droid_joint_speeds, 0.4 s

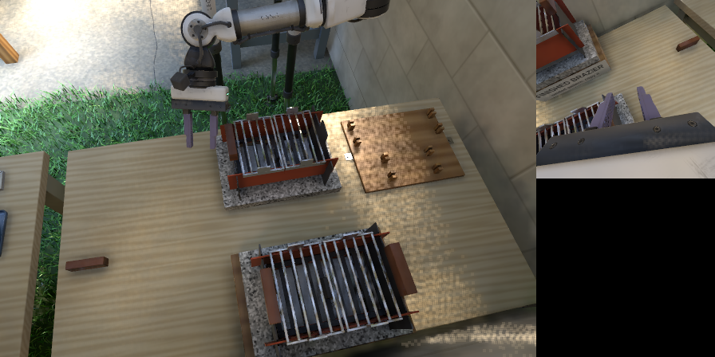R joints -36 106 85 124 118 76 -82, 736 -223 222, 68 -17 -71, -24 -97 0, 40. Torso joints 631. Base. Camera 1128 -167 824, -42 11 -90, 19 98 3

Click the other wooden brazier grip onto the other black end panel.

[0.14, -0.17, 0.21, -0.16, 0.21, -0.29, 0.22, 0.63, 0.000, 0.000, 0.000, 0.000]
